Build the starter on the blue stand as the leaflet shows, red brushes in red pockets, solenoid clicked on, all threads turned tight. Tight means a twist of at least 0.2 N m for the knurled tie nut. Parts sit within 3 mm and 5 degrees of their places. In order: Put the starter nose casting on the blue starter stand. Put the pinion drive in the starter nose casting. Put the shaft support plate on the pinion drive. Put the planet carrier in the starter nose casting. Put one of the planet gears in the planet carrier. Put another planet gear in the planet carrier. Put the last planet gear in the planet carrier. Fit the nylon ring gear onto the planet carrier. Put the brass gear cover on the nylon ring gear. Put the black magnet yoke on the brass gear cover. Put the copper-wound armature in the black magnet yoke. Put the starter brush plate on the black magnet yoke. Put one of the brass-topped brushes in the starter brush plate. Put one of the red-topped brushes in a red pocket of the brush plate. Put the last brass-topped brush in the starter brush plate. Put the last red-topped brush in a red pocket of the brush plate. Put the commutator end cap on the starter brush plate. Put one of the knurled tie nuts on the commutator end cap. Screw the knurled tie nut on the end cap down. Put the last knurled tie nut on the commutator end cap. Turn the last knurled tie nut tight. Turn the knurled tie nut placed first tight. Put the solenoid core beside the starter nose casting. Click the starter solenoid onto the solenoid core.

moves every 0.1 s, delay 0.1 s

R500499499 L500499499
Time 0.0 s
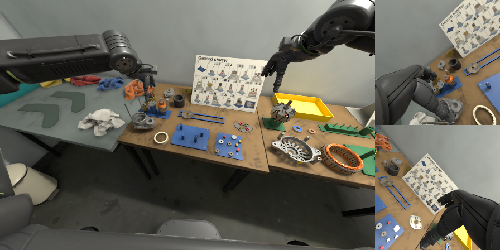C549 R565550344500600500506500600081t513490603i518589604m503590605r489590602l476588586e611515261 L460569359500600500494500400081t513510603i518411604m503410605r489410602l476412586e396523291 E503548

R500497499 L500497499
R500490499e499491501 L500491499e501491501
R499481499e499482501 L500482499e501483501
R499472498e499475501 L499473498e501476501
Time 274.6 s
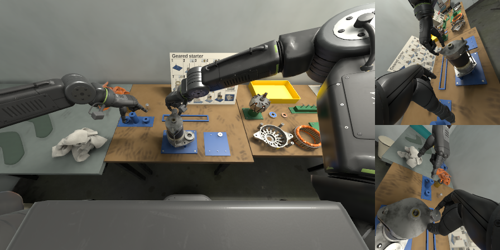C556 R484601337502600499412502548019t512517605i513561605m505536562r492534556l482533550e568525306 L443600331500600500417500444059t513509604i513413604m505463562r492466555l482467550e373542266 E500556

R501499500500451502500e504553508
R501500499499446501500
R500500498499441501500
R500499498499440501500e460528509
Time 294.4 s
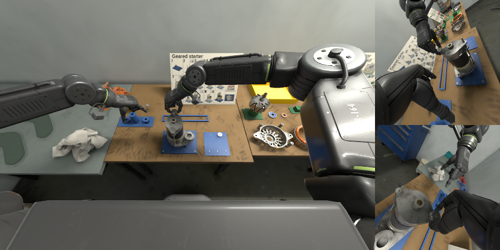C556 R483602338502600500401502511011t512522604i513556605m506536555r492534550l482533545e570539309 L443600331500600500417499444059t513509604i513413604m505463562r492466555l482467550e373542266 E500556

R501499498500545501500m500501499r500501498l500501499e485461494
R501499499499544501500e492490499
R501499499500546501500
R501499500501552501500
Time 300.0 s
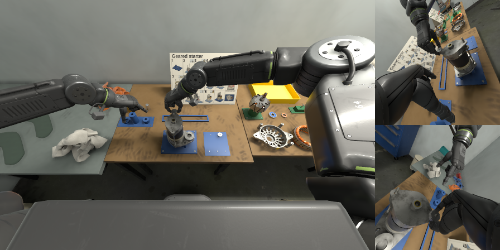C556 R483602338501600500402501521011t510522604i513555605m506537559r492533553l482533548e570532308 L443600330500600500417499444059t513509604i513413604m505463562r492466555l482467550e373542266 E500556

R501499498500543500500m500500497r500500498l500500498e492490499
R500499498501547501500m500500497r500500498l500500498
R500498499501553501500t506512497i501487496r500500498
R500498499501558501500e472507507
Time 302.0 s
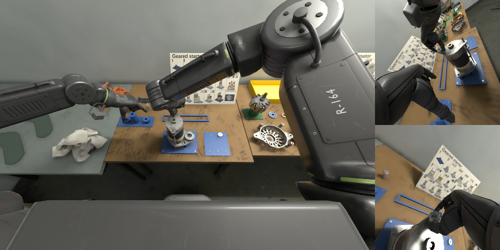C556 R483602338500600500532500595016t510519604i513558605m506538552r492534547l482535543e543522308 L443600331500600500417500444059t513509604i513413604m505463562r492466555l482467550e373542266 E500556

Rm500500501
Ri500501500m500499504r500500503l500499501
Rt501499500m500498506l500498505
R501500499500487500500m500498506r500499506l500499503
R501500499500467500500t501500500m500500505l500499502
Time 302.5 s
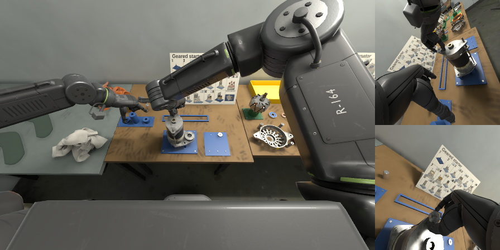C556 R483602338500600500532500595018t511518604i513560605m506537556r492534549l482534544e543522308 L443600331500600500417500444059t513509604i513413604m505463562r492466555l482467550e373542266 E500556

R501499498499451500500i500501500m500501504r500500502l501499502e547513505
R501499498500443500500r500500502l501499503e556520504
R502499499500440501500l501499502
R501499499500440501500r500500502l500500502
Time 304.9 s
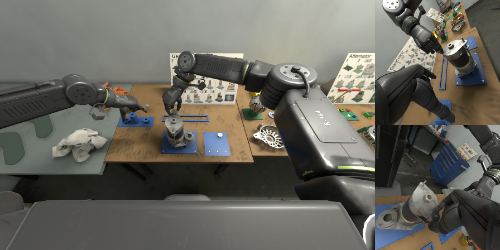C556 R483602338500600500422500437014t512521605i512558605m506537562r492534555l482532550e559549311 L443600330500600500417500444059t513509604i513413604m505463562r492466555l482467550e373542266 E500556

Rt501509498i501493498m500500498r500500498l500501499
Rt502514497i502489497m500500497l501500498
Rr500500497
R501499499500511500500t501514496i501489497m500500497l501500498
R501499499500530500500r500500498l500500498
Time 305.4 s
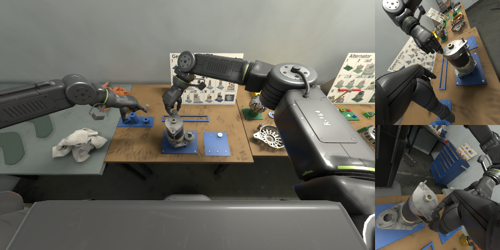C556 R483602338500600500422500437012t513522604i513555605m506537560r492534553l483533548e559549311 L443600330500600500417499444059t513509604i513413604m505463562r492466555l482467550e373542266 E500556

R501499499500548500500m500500497r500500498e534483494 Le501501502
R501499499501557500500i502489497r500500498l500500498
R501499499500557501500e521458492
R500499499500552502500m500500498r500500498l500501498
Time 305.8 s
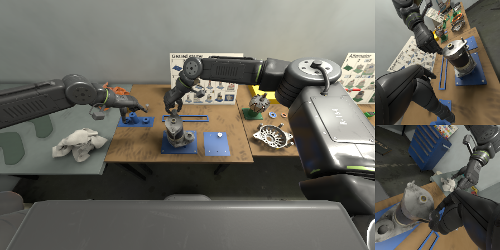C556 R483602338502600501402502480011t512523604i513555605m506537557r492534551l482533546e568544310 L443600330500600500417499444059t513509604i513413604m505463562r492466555l482467550e373542266 E500556

R501499499500548502500
R501499499500545501500e484454493
R501499498500544500500t502513497m500500498r500501499l500501499e491480497
R501499499500545500500
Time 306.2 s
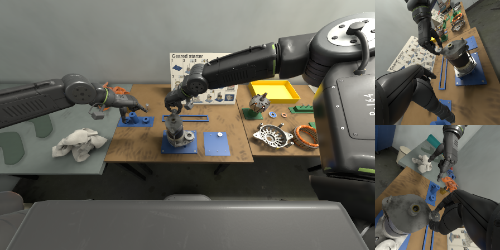C556 R483602338501600500408501540011t512522604i513555605m506537555r492533549l482534544e567525307 L443600331500600500417499444059t513509604i513413604m505463562r492466555l482467550e373542266 E500556

R501499500501550501500
R501499500501556501500t505512497m500501499r499501499l500501499
R501499500501560501500e467506507
R501499500501561500500e456499505
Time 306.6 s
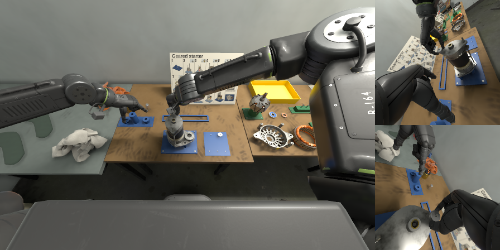C556 R483602338501600499446501584011t512523604i513556605m506537553r492535548l482535543e564526308 L443600331499600500417499444059t513509604i513413604m505463562r492466555l482467550e373542266 E500556

R501499500501561500500e446489500
R501499499501556499500t502513497r500501499e443484495
R501499499501539499500
hold
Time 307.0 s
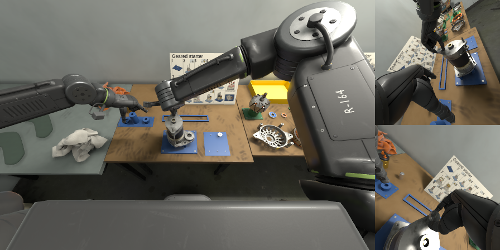C556 R483602338499600499516501599012t512522604i513555605m506538553r491535547l482535543e548523309 L443600331499600500417499444059t513509604i513413604m505463562r492466555l482467550e373542266 E500556

hold
hold
R501499499
Rt502510498i500493498
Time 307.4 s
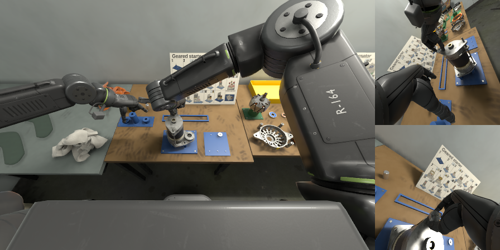C556 R484602338500600500532500595012t512522604i513555605m506538553r491536547l482535543e543522308 L443600331500600500417499444059t513509604i513413604m505463562r492466555l482467550e373542266 E500556

Rt500503499i500498499
Rt500499500i500501500
Rt500498500i501501500
Rt500498500i500502500
Rt500498500i500502500
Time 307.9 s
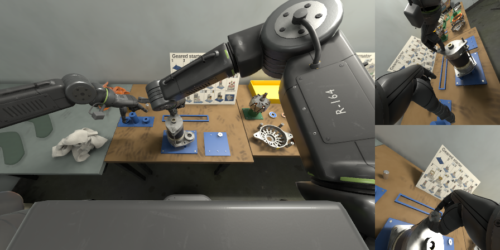C556 R483602338500600500532500595016t511519604i513557605m506538553r491536547l482535543e543522308 L443600331500600500417499444059t513509604i513413604m505463562r492466555l482467550e373542266 E500556

Rt500498500i500503500
Rt501498500m500499502r500500501l500500501
R501499499500495500500i500502500m500499505r500497503l501497503
R501500499500478500500r500498505l500499503e516496500
R501500499499459500500m499500505r500499503l501498505e534502502
R501500498499446500500i499501500m499500505r500500502e552514504
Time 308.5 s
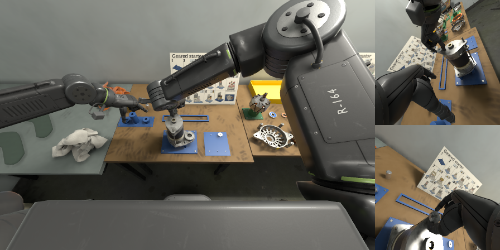C556 R483602338500600500524500597019t512517604i513560605m506537557r491534550l482533545e545522308 L443600331500600500417500444059t513509604i513413604m505463562r492466555l482467550e373542266 E500556

R501499498500441501500r500501503l500499503e556521503
R501499499500439501500m500500502
R501499499500440501500m500500501r500501503l500500501
R501499498500444501500m500500501r500500502l501500501e522497495
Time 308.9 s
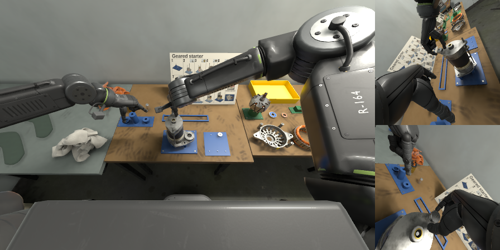C556 R483602338501600499457502590019t512517604i512561605m505537561r491534553l482533549e561526308 L443600331500600500417499444059t513509604i513413604m505463562r492466555l482467550e373542266 E500556

R501499499500448502500
R500498500501451502500r500499501
R500498501501453502500
R500498500500453502500
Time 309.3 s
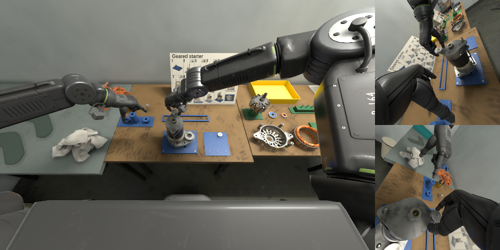C556 R483602338502600500411502545019t512517604i512561605m505537562r492534555l482532550e568526307 L443600331500600500417500444059t513509604i513413604m505463562r492466555l482467550e373542266 E500556

R501499499499449501500e501552507
R501499498499444501500
R501499497499441501500
R500499497499443501500e461525507
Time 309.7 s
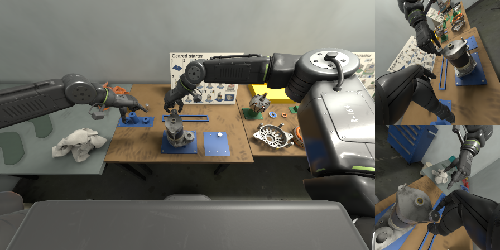C556 R483602338502600501401502486019t512517604i512561605m505537562r492534556l482532550e569542309 L443600331499600500417499444059t513509604i513413604m505463562r492466555l482467550e373542266 E500556

R500500497500460501500
R501500498500479501500
hold
R502499499
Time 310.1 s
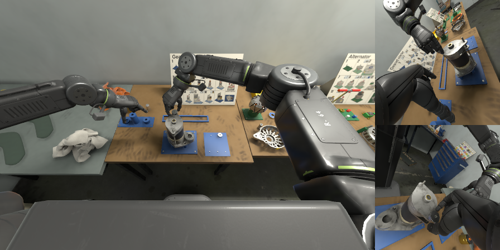C556 R483603337500600500422500438019t512517604i512561605m505537562r492534556l482532550e560550311 L443601330500600500417500444059t513509604i513413604m505463562r492466555l482467550e373543266 E500556

hold
Rt500503500i500498500
Rt500505500i500496500
hold
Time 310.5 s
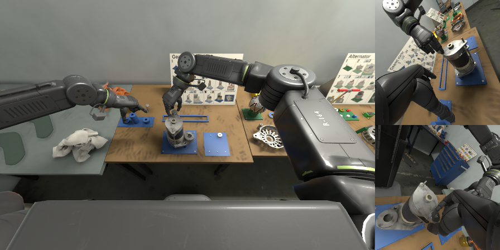C556 R483603338500600500423500436019t512517604i512561605m505537562r492534556l482532550e559550311 L443601330500600500417499444059t513509604i513413604m505463562r492466555l482467550e373543266 E500556

Rt500505500i500496500
Rt500499500i500496500
Ri500496500
Rt501505499r500500499
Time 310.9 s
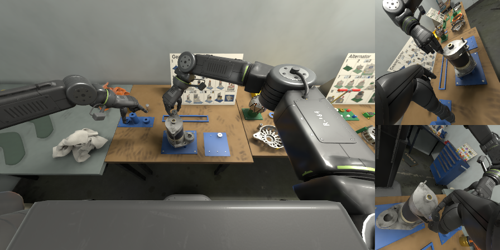C556 R483603338500600500423500437014t512521605i513557605m505537562r492534556l482532550e559550311 L443601330500600500417499444059t513509604i513413604m505463562r492466555l482467550e373543266 E500556

Rt501512498i501492498m500500498r500500498l500501498
R501500499500504500500t501516496i502489496m500500497r500500497l500500498
R501500499500521500500t501514496
R501500499501540499500t501515496i502487496m500500497r500500498l501500498e530488496
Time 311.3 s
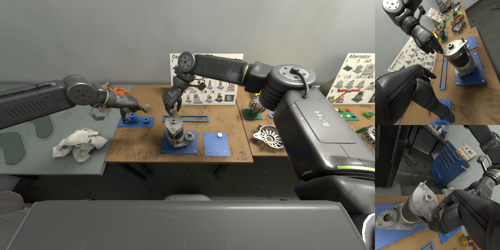C556 R483603338500600500422500438012t512521605i513555605m505537560r492534554l482533548e559550311 L443601330500600500417500444059t513509604i513413604m505463562r492466555l482467550e373543266 E500556

R501499499501553500500i501488497r500500498e535476493
R501499499500557501500m500500497r500500498l501501498
R501499499500555502500t503514497r500500498l500500498e514454492
R500499500500551502500
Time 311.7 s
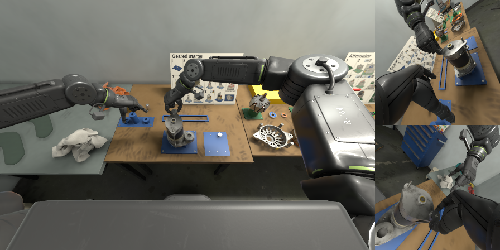C556 R483602338502600501401502489011t511522604i513555605m505537557r492534551l483533546e569542309 L443600331500600500417499444059t513509604i513413604m505463562r492466555l482467550e373542266 E500556

R501499499500547501500m500500498r500500498l500500498e483444492
R501499498499544501500e487467495
R501500499499543501500e493493500
R501500500500547501500m500501498r500501498l500501499
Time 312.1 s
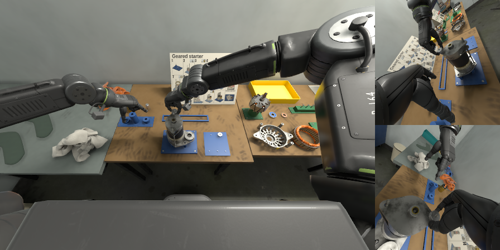C556 R483602338502600500411502546011t512522605i513555605m505537555r492534549l482533544e567524307 L443600331500600500417500444059t513509604i513413604m505463562r492466555l482467550e373542266 E500556

R501499500501553500500
R501499500501558500500
R501499500501561500500e461503506
R501499500501561500500e451496503
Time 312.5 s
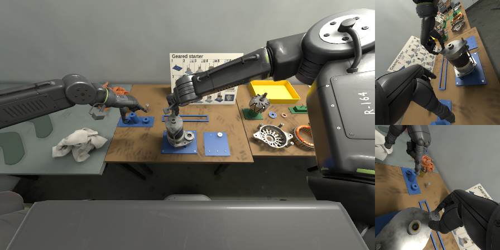C556 R483602338501600499454502589012t512522605i512556605m505538553r492534548l482534543e562527308 L443600331499600500417499444059t513509604i513413604m505463562r492466555l482467550e373542266 E500556

R501499500501561499500e441485497
R501499499501548499500t502515496r500501499l500501500e450484494
R501499499501529499500
hold
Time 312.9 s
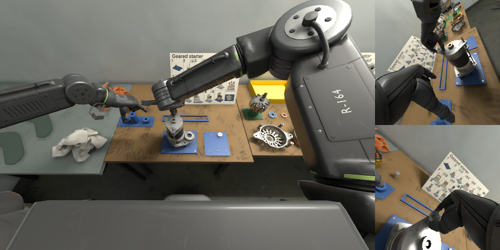C556 R483602338499600499522501598012t511522605i513555605m505538553r492535547l482534543e546523308 L443600331500600500417499444059t513509604i513413604m505463562r492466555l482467550e373542266 E500556

hold
hold
Rt504514496i502489497r499501500
Rt502507499i501495499
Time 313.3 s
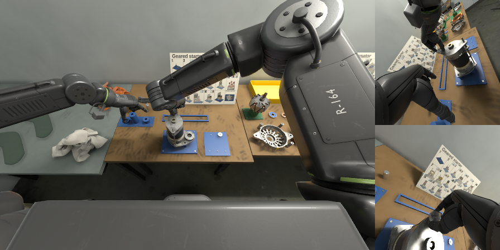C556 R483602338500600500532500595012t511522605i513555605m505538553r492535547l482535543e542522308 L443600331500600500417499444059t513509604i513413604m505463562r492466555l482467550e373542266 E500556

Rt499500500i499500500r500499500
Rt500499500i500501500r501499500
Rt500499500i500502500
Rt500498500i500502500
Rt500497500i500503500
Rt501496500i500503500
Rt501497500m500499503r500499501l500499502
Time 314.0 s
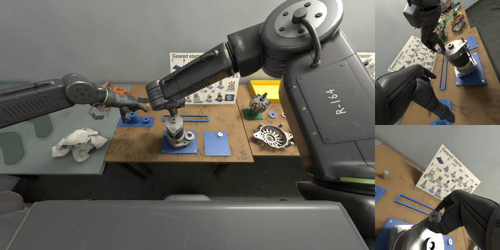C556 R483602338500600499532500595017t511518605i513558605m505538553r492535547l482535543e542522308 L443600331500600500417500444059t513509604i513413604m505463562r492466555l482467550e373542266 E500556

Rt501499500m500499506r499499503
Rt501501500i500501500m500499506r499499506l500498505
R501499499500487500500m500500505l500499503
R501500499500467500500m500500504l500500503
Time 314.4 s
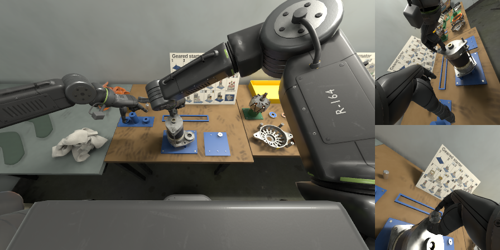C556 R483602338500600499532501595020t512516605i513560605m505536558r492534550l482534545e542522308 L443600331500600500417500444059t513509604i513413604m505463562r492466555l482467550e373542266 E500556

R501500499500450500500m500500502r500500502l501500501e545509504
R502499498500443500500m500500502r500500502l501500501e556519504
R502499498500440501500l500500501
R501499499500440501500l500500501
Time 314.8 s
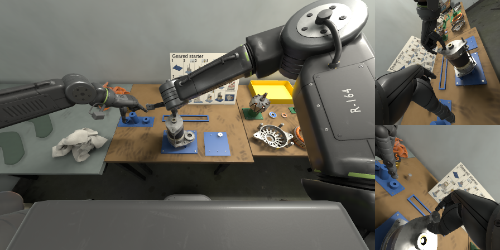C556 R483602338501600499483501599019t512517605i513561605m505536561r491534554l482533548e555524309 L443600331500600500417500444059t513509604i513413604m505463562r492466555l482467550e373542266 E500556

R501499499500442501500r500500501
R501499499500446501500
R500499499500450502500t500500499e511502498
R500499501500453502500t500500499
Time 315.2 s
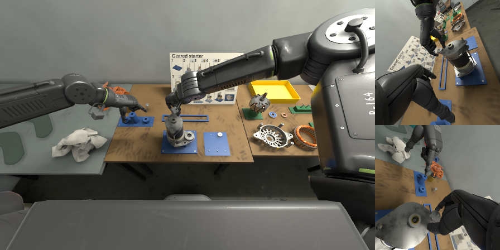C556 R483602338502600499423502564019t513517605i513561605m505536562r491534555l482533549e567526307 L443600331500600500417500444059t513509604i513413604m505463562r492466555l482467550e373542266 E500556

R500498501500454502500l500499501
R501499499500451502500e507550507
R502499498499446501500
R501499498500442501500
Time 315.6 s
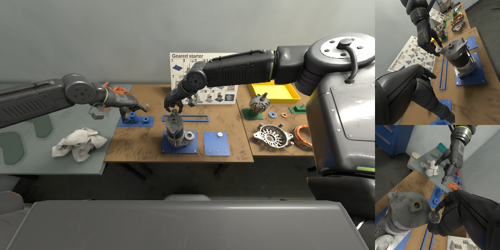C556 R483602338502600500401502511019t513517604i513561605m505536562r492534555l482533550e571536308 L443600331500600500417499444059t513509604i513413604m505463562r492466555l482467550e373542266 E500556

R500499497499440501500
R500499497499450501500e463520506
R500499498499470501500
hold
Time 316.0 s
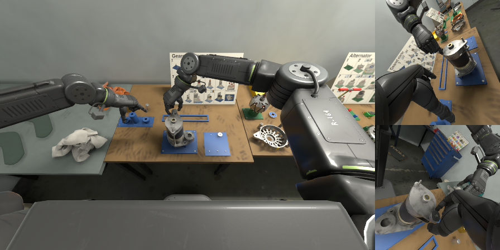C556 R483602338501600500416501446019t513517604i513561605m505536562r492534555l482532550e562549311 L443600330500600500417499444059t513509604i513413604m505463562r492466555l482467550e373542266 E500556

hold
hold
hold
hold
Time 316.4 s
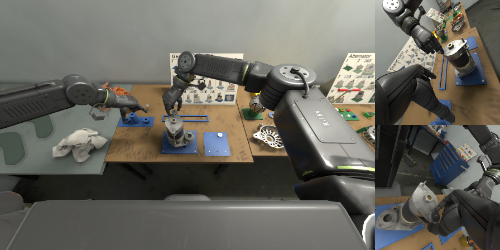C556 R483602338500600500422500437019t513517604i513561605m505536562r492534555l482532550e559550311 L443600330500600500417499444059t513509604i513413604m505463562r492466555l482467550e373542266 E500556

Rt500502500i500497500
Rt500504500i500495500
hold
Rt500503501i500495500
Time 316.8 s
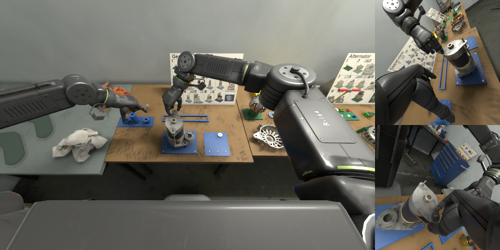C556 R483603338500600500422500437016t513519604i513559605m505536562r492534555l482532550e559550311 L443600330500600500417500444059t513509604i513413604m505463562r492466555l482467550e373542266 E500556

Rt500500501i500498499
Rt501505499i501494498m500500499r500500499l501501499
Rt501511497i502490497m500500497r500500497l501500498
Rt501513496i502488497
R501500498500503500500t501513497i501488497m500500497l501500498
R501500498501520500500i501488497m500500497r500500498l501500498
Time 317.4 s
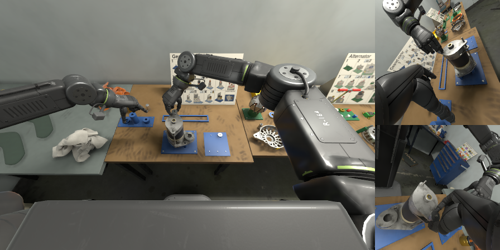C556 R483603338500600500422500437012t513521604i514555605m505536560r492534553l482533549e559550311 L443600330500600500417500444059t513509604i513413604m505463562r492466555l482467550e373542266 E500556

R501499499501540500500r500500498e531487496
R501499499501554500500m500500497r500500498l500500498
R502499500500558501500e528464492
R501499500500555502500m500500497r500500498l500500498
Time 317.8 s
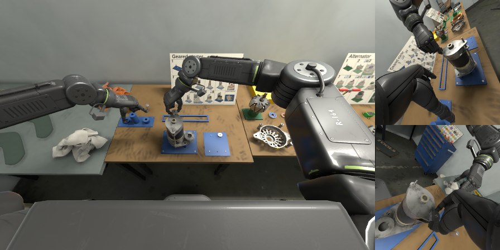C556 R483603338502600501404502471012t512522604i513555605m505536557r492533551l483533546e567546310 L443600331500600500417500444059t513509604i513413604m505463562r492466555l482467550e373542266 E500556

R501499499500550502500
R501499499500546501500
R501500498500544500500m500501499r500501498l500501499e486466495
R501500498500544500500e494491499
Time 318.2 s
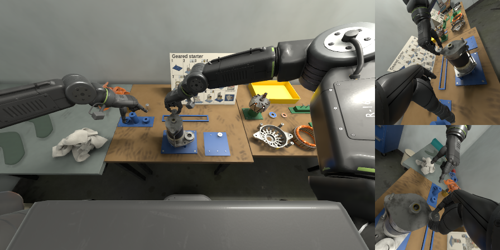C556 R483602338501600500406501534012t513522604i513555605m505537554r492533549l482533545e568528307 L443600331500600500417499444059t513509604i513413604m505463562r492466555l482467550e373542266 E500556

R501499499500548501500
R502499500501553501500
R502499500501558501500e473508507
R501499500501560500500t503512496r500501499l500501499e461502506
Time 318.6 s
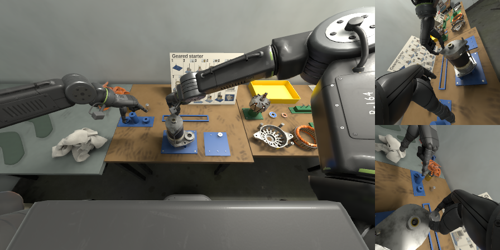C556 R483602338501600499439502579012t512522604i513555605m505537553r492534548l482534544e565526307 L443600331500600500417499444059t513509604i513413604m505463562r492466555l482467550e373542266 E500556

R501499499501561500500e451495503
R501499499501561499500e441485497
R501499499501548499500e449484494
R501499499501528499500t502513497r499501500
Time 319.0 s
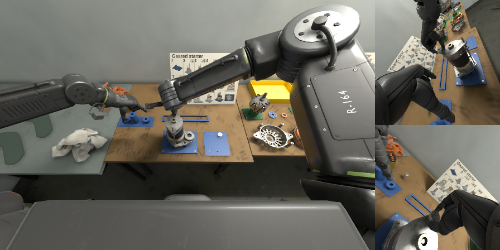C556 R483602338499600499508501600012t513521604i513555605m505537553r492535547l482535543e550524309 L443600331499600500417499444059t513509604i513413604m505463562r492466555l482467550e373542266 E500556

hold
hold
hold
Rt503513497i501490497
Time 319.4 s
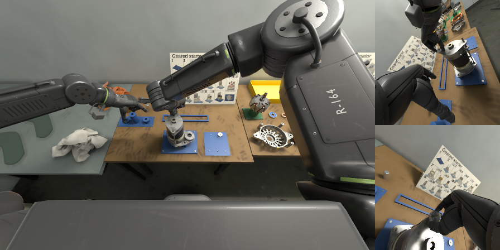C556 R484602338500600500532500595012t512521604i513554605m505537553r491536547l482535543e543522308 L443600331500600500417499444059t513509604i513413604m505463562r492466555l482467550e373542266 E500556

Rt501506499i500495499
Rt499500500i500501500
Rt500499500
Rt500498500i500502500
Rt500498500i500502500
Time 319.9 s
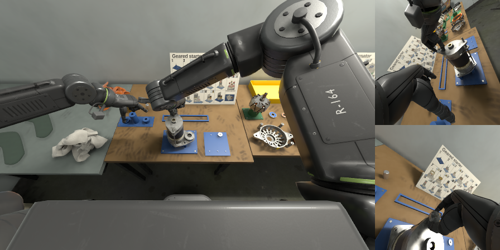C556 R483602338500600500532500595015t512519604i513556605m505537553r491536547l482535543e542522308 L443600331500600500417500444059t513509604i513413604m505463562r492466555l482467550e373542266 E500556

Rt500497500i500503500
hold
Rt501499500i500503500m500499504r500499504l501498502
Rm500499506r500499503l500499504
Rt501501500m500499506r501498504
R501499499500488500500i500501500m500500505r500499504l500500502
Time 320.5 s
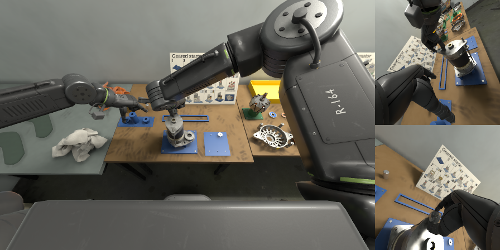C556 R483602338500600500532500595019t512517604i513560605m505536558r491535550l482533546e542522308 L443600331500600500417500444059t513509604i513413604m505463562r492466555l482467550e373542266 E500556

R501499499500468500500l500500501
R501499498499451500500m500500502r500501503l500500501e545509504
R501499498499442500500r500500502l500500501e556522505
R501500499500440501500m500500501l501500501
